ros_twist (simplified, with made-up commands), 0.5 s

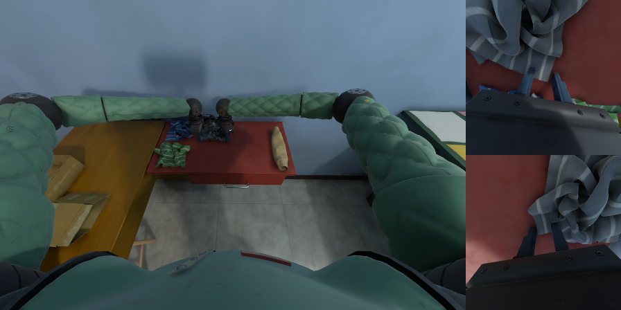R 785 41 774, 3 1 -100, 90 44 3, 31. L 789 193 773, 2 0 -100, -100 7 -2, 36. Base. Head 0 52. Camera 140 2 1434, 61 0 -79, 0 -100 0

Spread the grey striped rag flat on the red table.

right_twist: {linear: {x: 0.012, y: 0.006, z: -0.001}, angular: {x: -0.01, y: 0.05, z: 0.00}}
right_gripper: {position: 0.015}
left_twist: {linear: {x: 0.015, y: 0.000, z: 0.001}, angular: {x: 0.01, y: 0.04, z: 0.00}}
left_gripper: {position: 0.019}
cmd_vel: {linear: {x: 0.000, y: 0.000}, angular: {z: 0.000}}
head: {pan: 0.00, tilt: 0.00}
